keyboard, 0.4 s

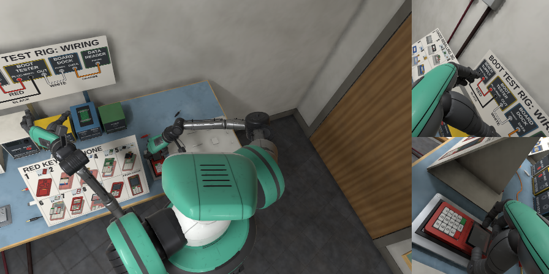R -80 1304 639, 0 100 0, -93 0 -36, 23, tips 17 20 107, 17 72 108, 6 45 63, -10 42 56, -21 41 51. L -406 866 556, -12 27 96, 99 4 11, 96, tips 15 12 123, 21 -106 124, 4 -106 125, -13 -107 122, -28 -104 102. Base. Camera 1326, 10 86 50, 99 -11 0

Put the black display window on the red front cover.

R> a1 f3 w1 i6 j2 x15
